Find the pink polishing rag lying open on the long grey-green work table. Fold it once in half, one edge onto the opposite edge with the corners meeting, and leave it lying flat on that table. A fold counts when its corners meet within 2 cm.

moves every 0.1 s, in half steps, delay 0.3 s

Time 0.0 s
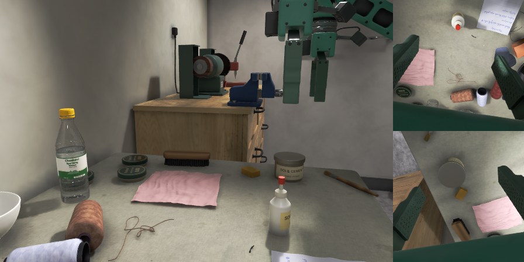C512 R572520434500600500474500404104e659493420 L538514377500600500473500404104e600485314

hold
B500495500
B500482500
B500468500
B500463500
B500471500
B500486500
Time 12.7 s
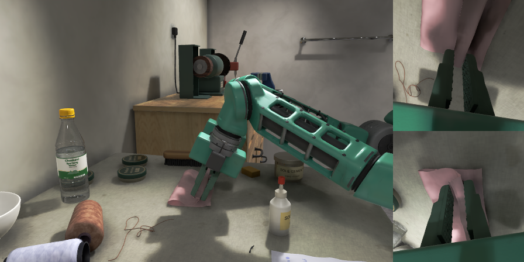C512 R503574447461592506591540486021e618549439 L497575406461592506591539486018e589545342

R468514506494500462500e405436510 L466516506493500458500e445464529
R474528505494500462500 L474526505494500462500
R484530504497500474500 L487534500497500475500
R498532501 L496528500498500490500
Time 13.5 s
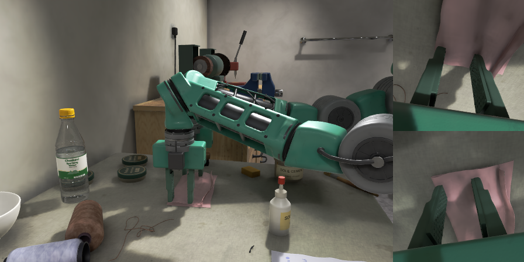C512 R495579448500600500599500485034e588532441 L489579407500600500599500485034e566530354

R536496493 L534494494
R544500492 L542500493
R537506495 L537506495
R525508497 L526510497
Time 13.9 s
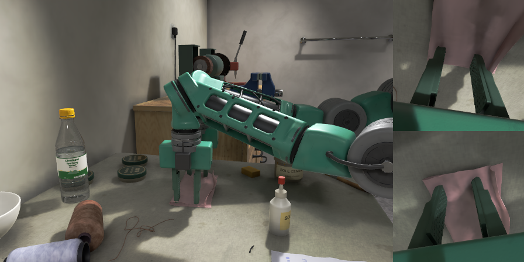C512 R499578448500600500599500485034e591534441 L493578407500600500599500485034e568532353

R511504500 L513504500
R506494500 L506494500
R506472500 L506474498
R506448500 L506448498
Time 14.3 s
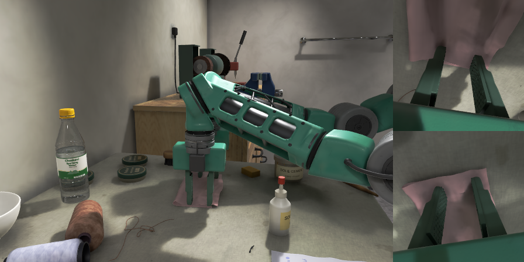C512 R506579447500600500599500485034e598537440 L500579406499600500599501485034e574534350

R509422507 L506422500
R512408515 L508408499
R516408515 L515406499
R518418515 L518418497
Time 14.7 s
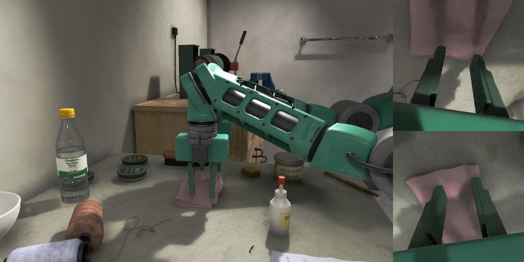C512 R507572447500600500599500485034e598535440 L501572406500600500599500485034e574532350

R516442509 L514440497
R510462505 L506464500
R505484502 L500484500
hold
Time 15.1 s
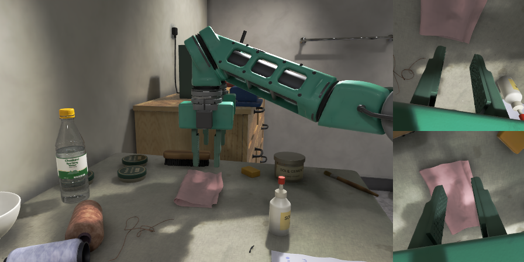C512 R510554450500600500599500485034e598526441 L504554405500600500599500485034e576515349

L500500500
hold
hold
hold
Le502494499
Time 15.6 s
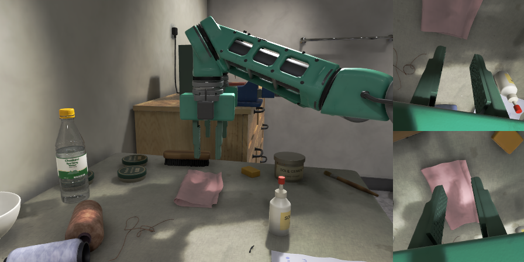C512 R511551450500600500599500485034e599523441 L504551405500600500599500485034e577510349

hold
hold
hold
hold
hold
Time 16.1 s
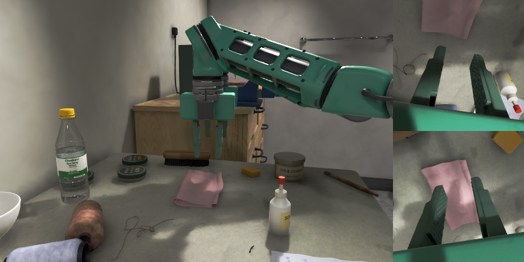C512 R511551450500600500599500485034e599522441 L504551405500600500599500485034e577509348

hold
hold
hold
hold
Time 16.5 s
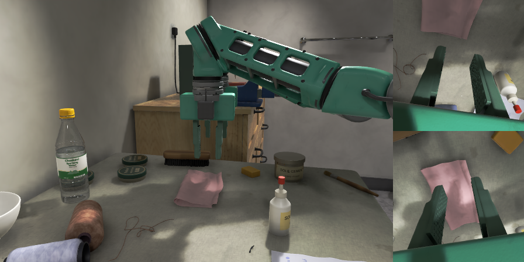C512 R511551450500600500599500485034e599522441 L504551405500600500599500485034e577509348

hold
hold
hold
hold
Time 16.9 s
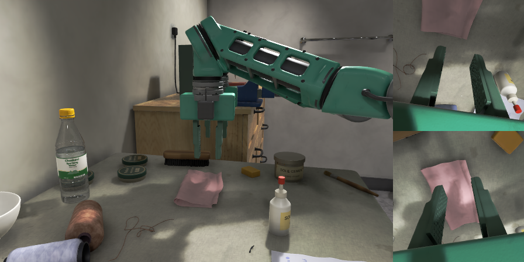C512 R511551450500600500599500485034e599522441 L504551405500600500599500485034e577509348

done
